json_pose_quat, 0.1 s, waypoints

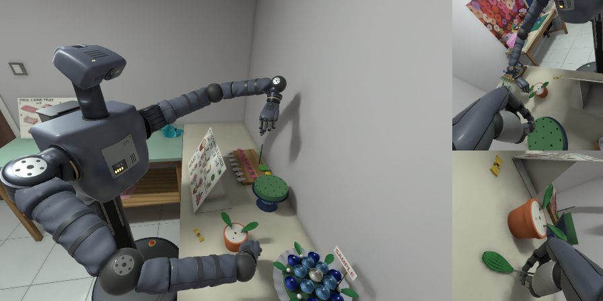R 630 35 39, 40 22 -89, -48 88 1, 0, tips 15 39 123, 16 54 124, 7 45 65, -10 42 57, -22 41 52. L 520 420 391, 0 0 -100, 0 100 0, 0, tips 15 -41 124, 17 -53 126, 6 -43 70, -10 -41 63, -22 -39 57. Base. Camera 664 -408 802, -30 79 -53, 92 38 5
{"right": {"position": [0.630, 0.035, 0.039], "rotation": [0.226, -0.240, 0.942, 0.062], "gripper": 0.000, "thumb": [0.015, 0.039, 0.123], "index": [0.016, 0.054, 0.124], "middle": [0.007, 0.045, 0.065], "ring": [-0.010, 0.042, 0.057], "little": [-0.022, 0.041, 0.052]}, "left": {"position": [0.520, 0.420, 0.391], "rotation": [0.000, -0.002, -1.000, 0.000], "gripper": 0.000, "thumb": [0.015, -0.041, 0.124], "index": [0.017, -0.053, 0.126], "middle": [0.006, -0.043, 0.070], "ring": [-0.010, -0.041, 0.063], "little": [-0.022, -0.039, 0.057]}, "base": [0.000, 0.000, 0.000]}

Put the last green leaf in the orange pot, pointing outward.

{"right": {"position": [0.624, 0.032, 0.054], "rotation": [0.227, -0.242, 0.942, 0.057], "thumb": [0.016, 0.040, 0.123], "index": [0.016, 0.052, 0.123], "middle": [0.007, 0.045, 0.064], "ring": [-0.010, 0.041, 0.058], "little": [-0.021, 0.041, 0.053]}, "left": {"position": [0.520, 0.418, 0.392], "thumb": [0.015, -0.044, 0.123], "index": [0.018, -0.050, 0.125], "middle": [0.006, -0.043, 0.072], "little": [-0.021, -0.039, 0.057]}, "base": [0.000, 0.000, 0.001]}
